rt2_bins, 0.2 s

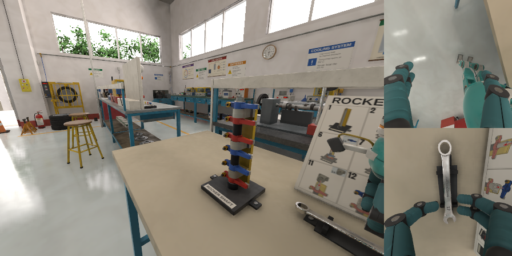R 424 -284 67, 1 0 -100, 66 -75 0, 30, tips 0 -24 129, 12 23 131, -12 23 131. L 271 381 344, 0 1 -100, 16 -99 -1, 126, tips 0 75 145, 12 -74 147, -12 -74 147. Base. Head 5 15. Camera 201 8 283, 96 8 -26, 9 -100 0

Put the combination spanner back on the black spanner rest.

0 128 128 155 128 128 128 194 128 128 128 128 128 128 128 128 128 128 128 128 128 128 128 0 128 128 128 128 128 128 128 128 128 128 128 128 128 128
